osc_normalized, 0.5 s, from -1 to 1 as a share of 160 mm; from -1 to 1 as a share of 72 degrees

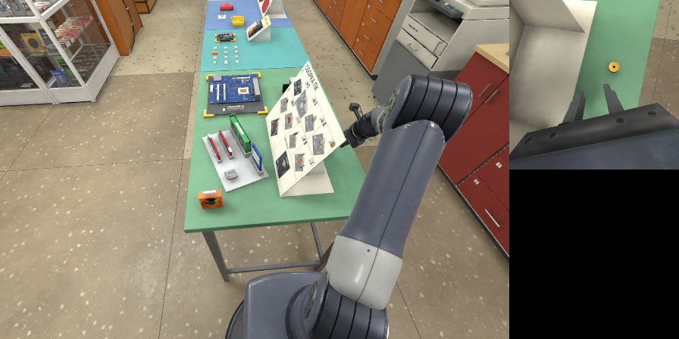R 646 -165 50, 41 28 -87, 55 -83 -1, 37. Base. Head 0 52. Camera 17 152 688, 62 0 -79, 0 -100 0

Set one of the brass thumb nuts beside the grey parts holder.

[0.385, -0.093, -0.005, 0.001, -0.002, -0.051, 0.33, 0.000, 0.000, 0.000, 0.000, 0.000]
